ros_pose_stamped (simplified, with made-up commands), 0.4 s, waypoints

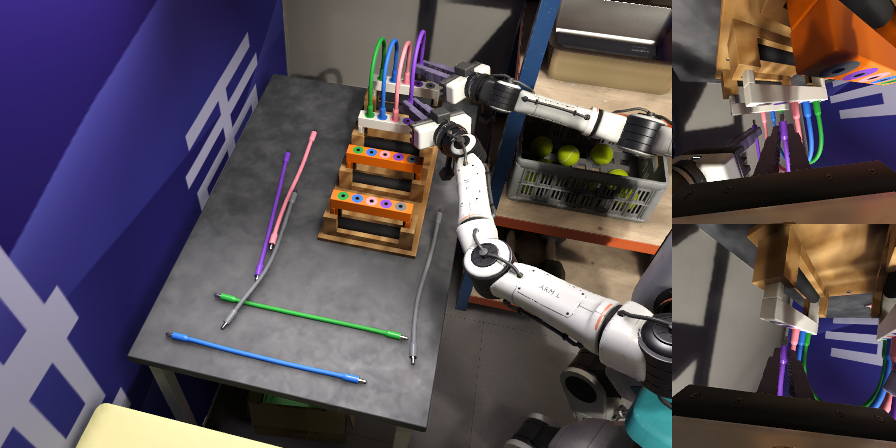R 849 -237 179, 97 -10 -24, 10 99 0, 13. L 776 -105 177, 88 -40 -26, 41 91 1, 13. Base. Camera 104 847 1120, 44 -46 -77, -72 -70 0
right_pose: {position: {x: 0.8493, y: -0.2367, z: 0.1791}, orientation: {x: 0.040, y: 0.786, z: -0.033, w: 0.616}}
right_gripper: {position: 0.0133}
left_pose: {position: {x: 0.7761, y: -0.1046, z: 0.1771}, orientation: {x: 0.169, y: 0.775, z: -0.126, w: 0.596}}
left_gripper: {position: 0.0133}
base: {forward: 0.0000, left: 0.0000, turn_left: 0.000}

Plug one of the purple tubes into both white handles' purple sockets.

right_pose: {position: {x: 0.8492, y: -0.2358, z: 0.1640}, orientation: {x: 0.040, y: 0.786, z: -0.033, w: 0.616}}
right_gripper: {position: 0.0003}
left_pose: {position: {x: 0.7756, y: -0.1049, z: 0.1633}, orientation: {x: 0.169, y: 0.775, z: -0.126, w: 0.596}}
left_gripper: {position: 0.0003}
base: {forward: 0.0002, left: -0.0001, turn_left: 0.000}
